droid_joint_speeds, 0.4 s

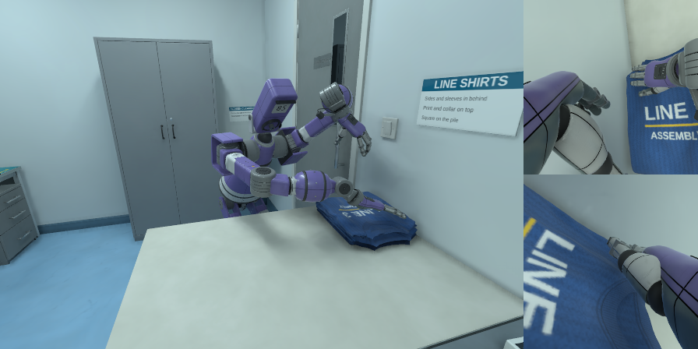R joints 115 7 -89 67 75 -35 9, 636 165 846, 14 20 -97, 56 79 25, 29, tips 55 104 74, 27 144 97, 4 152 104, -17 145 98. L joints 163 23 -99 84 94 -115 57, 506 144 1133, -35 37 -86, -92 -30 24, 96, tips 15 12 123, 21 -106 124, 4 -106 126, -12 -107 121. Torso joints 313. Base. Camera 1126 -679 1334, -80 52 -30, 55 83 -2

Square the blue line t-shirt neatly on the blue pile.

[0.06, 0.64, -0.03, 0.75, 0.02, -0.02, 0.04, 0.70, 0.000, 0.000, 0.000, 0.000, 0.000, -0.003, 0.000, 0.000, 0.000, 0.000, 0.000, 0.000, -0.01, 0.01, 0.00, 0.01, 0.00, 0.01, 0.00, 0.00, 0.000, 0.000, 0.000, 0.000, 0.000, 0.000, 0.000, 0.000, 0.000, 0.000, 0.000, 0.000, 0.004, 0.000, 0.000, 0.000]
